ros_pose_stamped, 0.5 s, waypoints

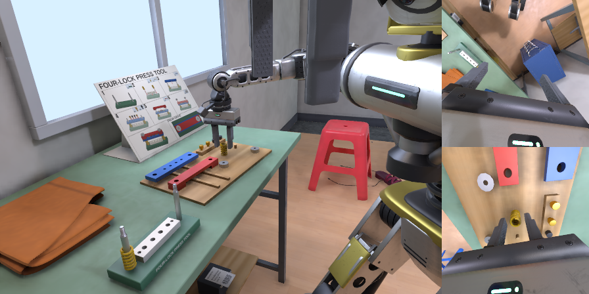R 293 -497 51, 0 0 -100, 79 -62 0, 38. L 361 180 382, 0 0 -100, 0 100 0, 110. Base. Camera 462 421 424, -16 -91 -38, -98 20 -7
right_pose: {position: {x: 0.2926, y: -0.4968, z: 0.0508}, orientation: {x: 0.900, y: 0.436, z: -0.002, w: 0.000}}
right_gripper: {position: 0.0379}
left_pose: {position: {x: 0.3610, y: 0.1802, z: 0.3817}, orientation: {x: 0.000, y: -1.000, z: 0.000, w: 0.000}}
left_gripper: {position: 0.1100}
base: {forward: 0.0000, left: 0.0000, turn_left: 0.000}

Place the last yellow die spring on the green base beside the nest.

right_pose: {position: {x: 0.2923, y: -0.4970, z: 0.0469}, orientation: {x: 0.900, y: 0.436, z: 0.001, w: -0.003}}
right_gripper: {position: 0.0000}
left_pose: {position: {x: 0.3610, y: 0.1802, z: 0.3816}, orientation: {x: 0.000, y: -1.000, z: 0.000, w: 0.000}}
base: {forward: -0.0001, left: 0.0001, turn_left: 0.000}
